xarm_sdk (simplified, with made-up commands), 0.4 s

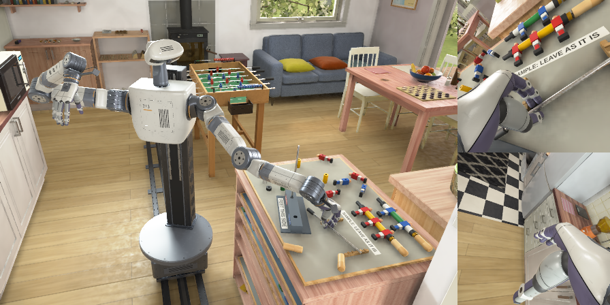R 360 -270 355, 0 0 -100, 100 0 0, 96, tips 15 -12 123, 21 106 124, 4 106 125, -13 107 122, -28 104 102. L 436 800 32, 1 0 -100, 62 -78 0, 13, tips 15 -33 125, 24 -60 125, 7 -61 125, -9 -41 64, -21 -39 58. Base. Camera 1520 584 932, -86 -15 -49, -18 98 2
right.set_servo_cartesian([359.9, -269.8, 355.4, -180.0, 0.0, 90.0])
right.set_gripper_position(850)
right.move_thumb(14.9, -12.0, 123.1)
right.move_index(21.1, 105.7, 124.2)
right.move_middle(3.9, 106.3, 125.3)
right.move_ring(-12.5, 106.7, 121.6)
right.move_little(-28.1, 104.4, 102.2)
left.set_servo_cartesian([435.9, 799.6, 32.4, 179.8, -0.3, 38.6])
left.set_gripper_position(111)
left.move_thumb(15.2, -33.0, 124.5)
left.move_index(23.8, -60.1, 125.4)
left.move_middle(6.8, -60.9, 125.2)
left.move_ring(-9.5, -40.5, 63.6)
left.move_little(-20.9, -39.0, 57.6)
base.move(0.0, 0.0, 0.0)

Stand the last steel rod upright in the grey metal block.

left.set_servo_cartesian([435.7, 798.9, 34.4, 179.6, -1.0, 40.4])
left.set_gripper_position(0)
left.move_thumb(15.2, -37.8, 124.2)
left.move_index(23.9, -54.9, 125.4)
left.move_middle(5.8, -54.9, 125.3)
left.move_ring(-9.5, -40.3, 66.3)
left.move_little(-20.8, -39.0, 59.2)
base.move(0.1, 0.0, 0.0)
